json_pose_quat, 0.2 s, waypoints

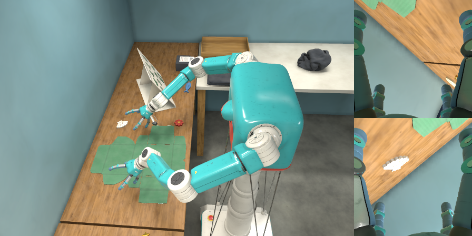R 639 -266 937, 71 2 -71, 71 2 71, 126, tips 0 -73 123, 72 0 123, 0 72 123, -72 0 123. L 629 141 942, 71 1 -70, -70 -3 -71, 126, tips 0 73 123, 73 0 123, 0 -73 123, -73 0 123. Base. Camera 249 983 2102, 9 -74 -67, -100 -8 -4
{"right": {"position": [0.639, -0.266, 0.937], "rotation": [0.268, 0.644, 0.663, 0.273], "gripper": 0.126, "thumb": [0.000, -0.073, 0.123], "index": [0.072, 0.000, 0.123], "middle": [0.000, 0.072, 0.123], "ring": [-0.072, 0.000, 0.123]}, "left": {"position": [0.629, 0.141, 0.942], "rotation": [0.273, -0.664, 0.641, -0.271], "gripper": 0.126, "thumb": [0.000, 0.073, 0.123], "index": [0.073, 0.000, 0.123], "middle": [0.000, -0.073, 0.123], "ring": [-0.073, 0.000, 0.123]}, "base": [0.000, 0.000, 0.000]}

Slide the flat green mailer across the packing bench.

{"right": {"position": [0.640, -0.268, 0.905], "rotation": [0.279, 0.638, 0.660, 0.283]}, "left": {"position": [0.631, 0.144, 0.910], "rotation": [0.287, -0.658, 0.637, -0.282]}}
